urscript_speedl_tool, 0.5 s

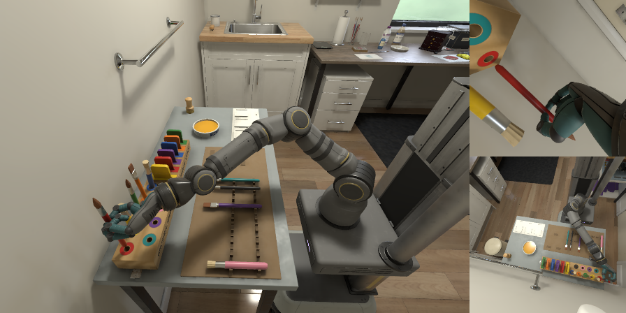R -266 405 250, -100 4 2, -2 -2 -100, 2, tips 14 28 90, 15 47 92, 5 38 53. Base. Camera 577, 1 66 75, 100 -1 0

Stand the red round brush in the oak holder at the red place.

speedl(in_tool([0.025, 0.000, 0.003, 0.00, -0.02, -0.01]), a=5)
rq_move(255)
set_thumb([0.000, 0.000, 0.000])
set_index([0.000, 0.000, 0.000])
set_middle([0.000, 0.000, 0.000])
set_base([0.000, 0.000, 0.000])
